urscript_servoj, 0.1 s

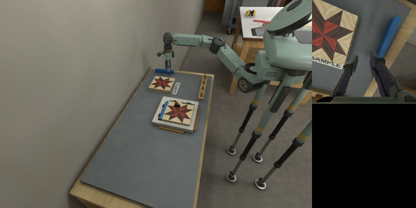R joints 51 111 -90 68 -71 98 -2, 811 -157 944, -1 0 -100, 35 -94 -1, 32. Torso joints 585. Base. Camera 479 987 1647, 28 -68 -68, -94 -32 -7
servoj([0.8913, 1.9293, -1.5647, 1.1944, -1.2319, 1.7098, -0.0292])
rq_move(186)
set_torso([0.585])
set_base([0.000, 0.000, 0.0000])

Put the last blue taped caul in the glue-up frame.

servoj([0.7863, 1.8929, -1.6409, 0.9139, -1.2774, 1.7101, 0.0241])
